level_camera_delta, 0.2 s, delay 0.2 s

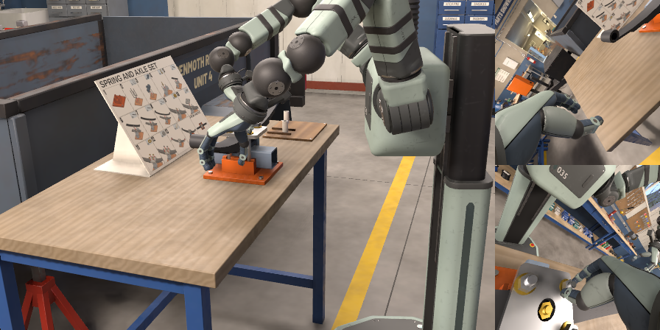R -15 449 1533, 1 100 -3, 52 -3 -86, 6, tips 18 25 104, 13 50 105, 5 37 53, -9 36 47. L -50 390 1096, 0 100 1, 94 0 -34, 40, tips 37 -22 103, 17 -75 105, 6 -75 107, -11 -74 102. Base. Camera 1388, -1 34 94, 100 3 0

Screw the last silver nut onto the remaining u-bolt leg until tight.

R504496502500491500501t500499500i500501500m500500500r500500500 L500500500500500500499t500500500i500501500m500501500r500499500 B500500500
